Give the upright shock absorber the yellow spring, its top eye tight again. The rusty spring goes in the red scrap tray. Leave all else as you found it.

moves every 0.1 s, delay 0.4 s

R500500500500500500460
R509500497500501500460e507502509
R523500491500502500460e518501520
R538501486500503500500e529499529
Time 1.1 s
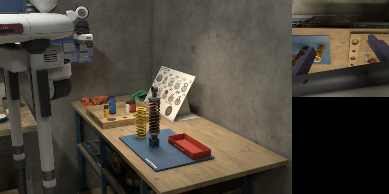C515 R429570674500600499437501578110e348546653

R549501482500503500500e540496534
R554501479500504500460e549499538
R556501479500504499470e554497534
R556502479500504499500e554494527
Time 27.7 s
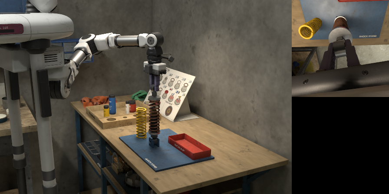C515 R515600638500600500575500434021e436551680

R500500500500440499500
R500499500500444499522e495488496
R500500500500463499500
hold
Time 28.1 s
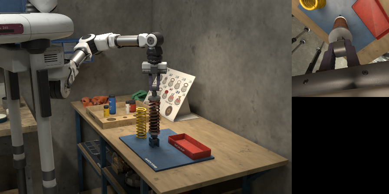C515 R515600638499600500599501511021e436550680

R500500500500497499500
hold
hold
R500500500500504500500
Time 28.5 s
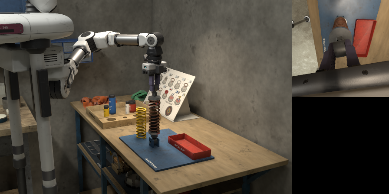C515 R515600638499600500573501568033e435546678

R500500500500522500500
R500500500500542500500
R500500500501554500500
R500500500501556500500e507521506
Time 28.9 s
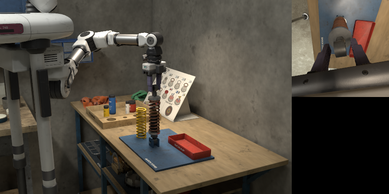C515 R515600638500600500572500569043e434547679

R500500500501556501500
R500500500500556501500
R500500500500556500500
R500500500500556500500e501504501
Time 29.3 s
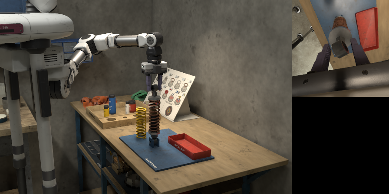C515 R515600638500600500598500518043e436553681

R500500500501556500500
R500500500501556500500e500497499
R500500499500557500500e499499500
R500500500500556501500
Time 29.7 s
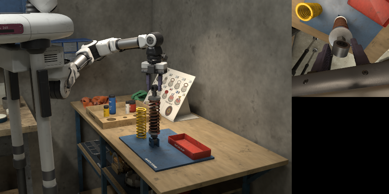C515 R515600638500600500582500443043e438559682

R500500500501556500500e499499500
R500500500501556500500
R500500500501556500500e500501500
R500500500500556501500e500497499
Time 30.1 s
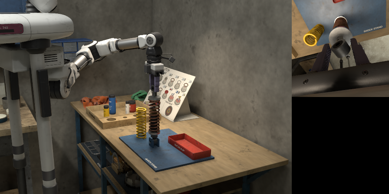C515 R515600638500600500518500402043e438559682

R500500501500556501500
R500500500500557500500e498497500
R500501499500557500500
R500500500501556500500e501501500
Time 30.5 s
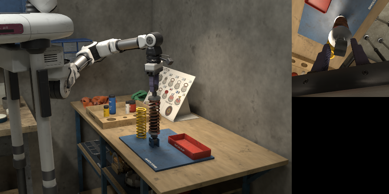C515 R515600638501600500443500418043e438559682

R500500500501556501500e500497499
R500500501501556501500
R500500500500556500500e499499500
R500500500500553500500e499498500
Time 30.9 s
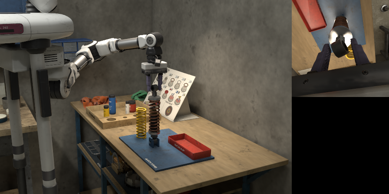C515 R515600638500600500402500482043e438560682

R500500500501535500500
hold
R500500500
R500500500500500500477
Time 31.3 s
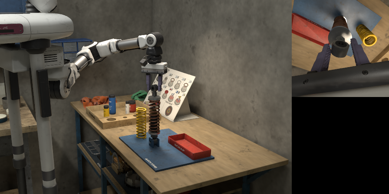C515 R515600638500600500417500556043e438559682

hold
R500500500
hold
hold
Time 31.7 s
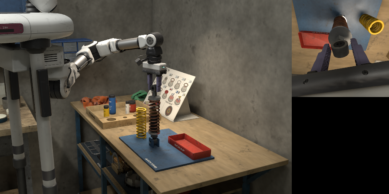C515 R515600638500600500431500573043e438559682

hold
hold
hold
R500500501500478500500
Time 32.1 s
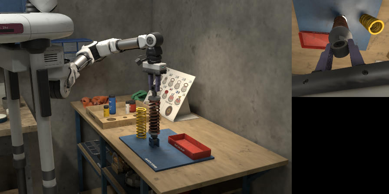C515 R515600638500600500432500573031e438559682

R500500501499457500500
R500499501499445500500
R500499501499445500500
R500499501500444499500
R500499501500444499500e497493498
R500499501500444499500
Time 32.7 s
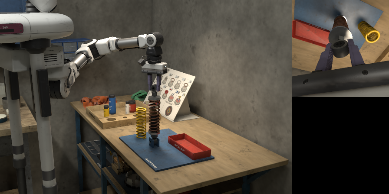C515 R515600638500600500406500534031e437555681

R500499501499445499500e499502501
R500499501499445499500e498499500
R500498501500445499500e499502501
R500498501500445499500e499499500
